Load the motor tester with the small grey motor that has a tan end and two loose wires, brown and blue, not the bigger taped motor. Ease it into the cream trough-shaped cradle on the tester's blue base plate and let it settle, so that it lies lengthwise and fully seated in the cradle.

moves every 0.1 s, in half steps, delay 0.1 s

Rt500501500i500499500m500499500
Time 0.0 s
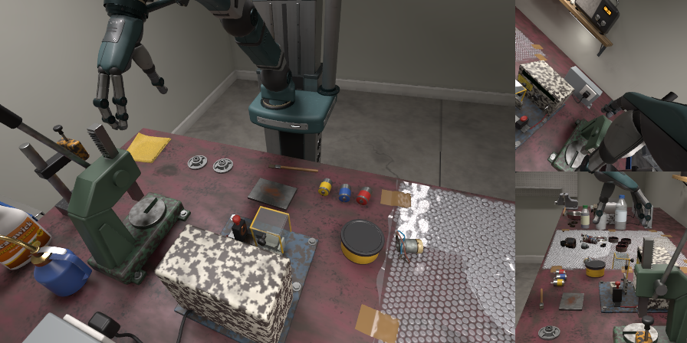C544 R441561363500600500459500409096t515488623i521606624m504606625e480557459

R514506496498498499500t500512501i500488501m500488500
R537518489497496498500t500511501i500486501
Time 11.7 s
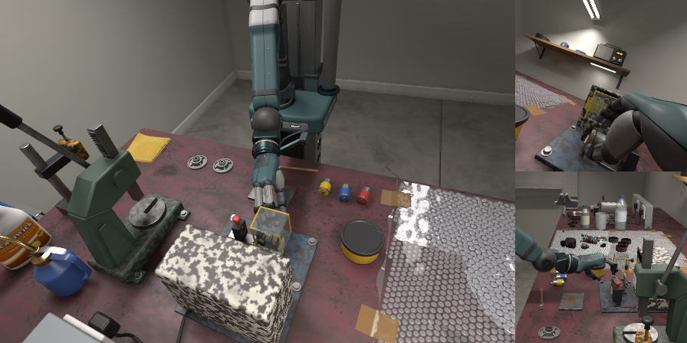C544 R497621345519575437464445424042t515519624i521576626m504576625e500546474

R525444556500496500500
R522428550500496500500
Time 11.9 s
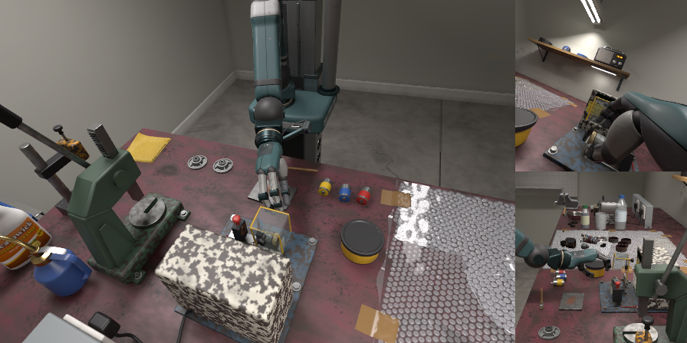C544 R500617351520575437465445424042t515519624i521576626m504576625e501543481

R517424538
R513432529
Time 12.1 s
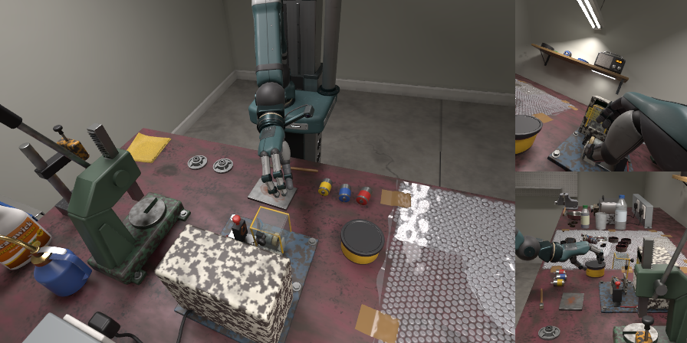C544 R502609356520575437466445424042t515519624i521576626m504576625e501541489

R510454518502498501500
R507478509
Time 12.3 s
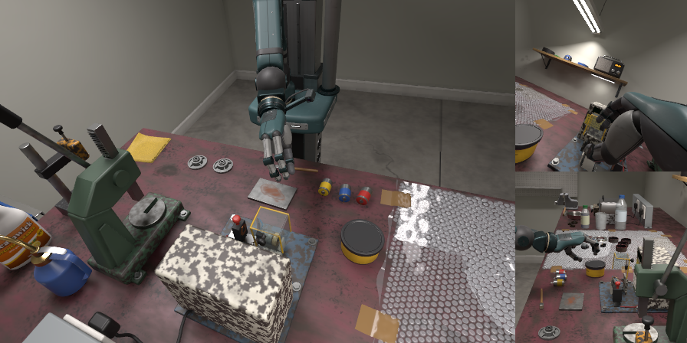C544 R503602359521575437467445423042t515519624i521576626m504576625e502540494

R502496501
hold
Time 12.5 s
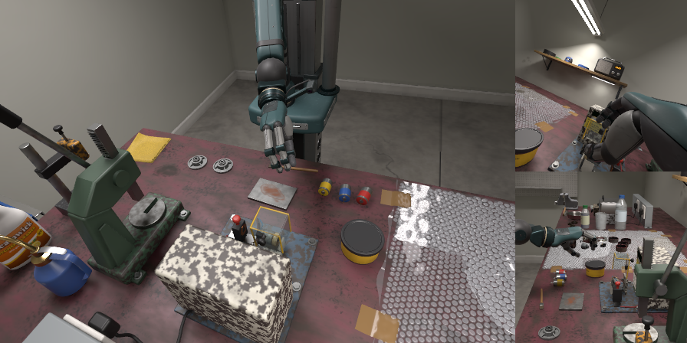C544 R504601360521576438467446423042t515519624i521576626m504576625e502540495

hold
hold
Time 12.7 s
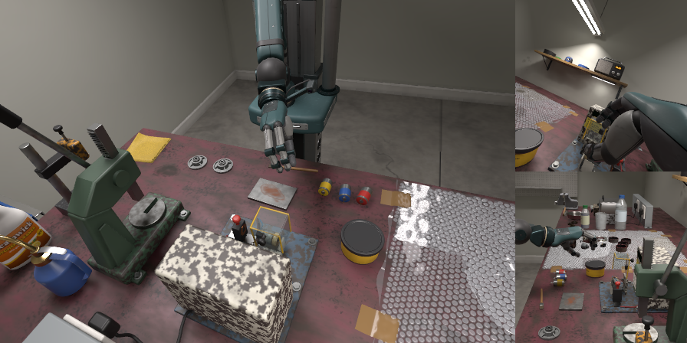C544 R504601360521576438467446423042t515519624i521576626m504576625e502540495

hold
hold
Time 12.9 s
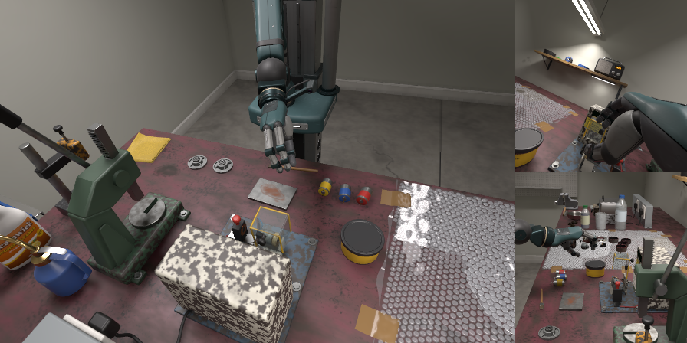C544 R504601360521576438467446423042t515519624i521576626m504576625e502540495

hold
hold
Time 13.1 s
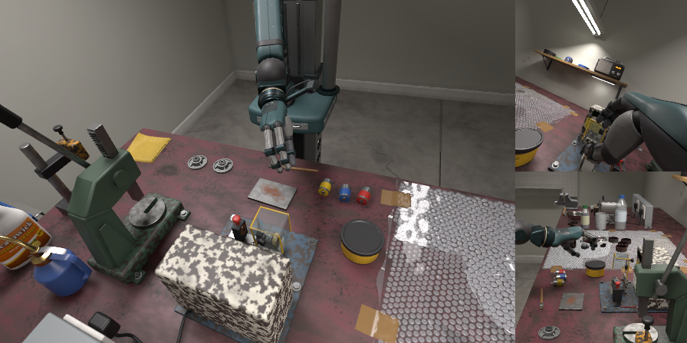C544 R504601360521576438467446423042t515519624i521576626m504576625e502540495

hold
hold
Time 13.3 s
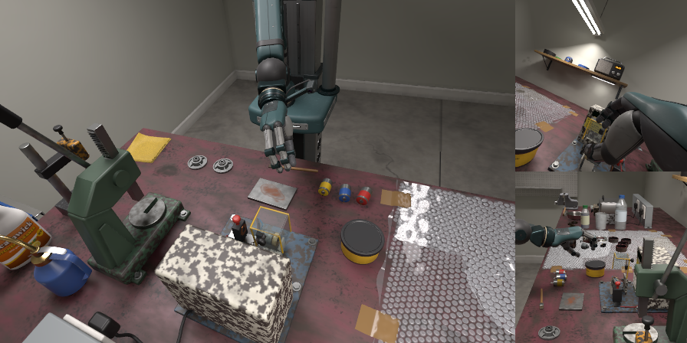C544 R504601360521576438467446423042t515519624i521576626m504576625e502540495

done
